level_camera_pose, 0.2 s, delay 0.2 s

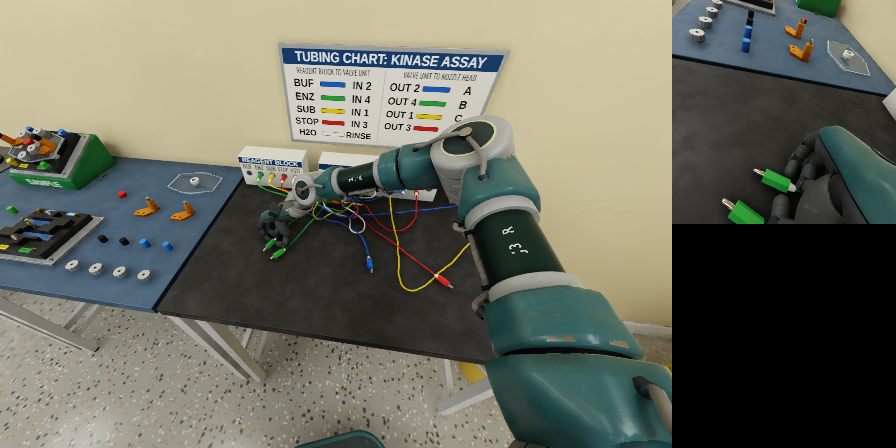R -170 531 430, -12 95 -29, -84 6 53, 9, tips 17 30 106, 18 64 107, 7 43 74, -10 40 66, -21 40 59. Base. Head -12 46. Camera 526, 0 72 69, 100 0 0
R457633357488595471416506553009t500500500i500500500m500500500r500500500l500500500 B500500500 E500500

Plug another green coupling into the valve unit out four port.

R457633357489595471415506553009t500499501i499501501
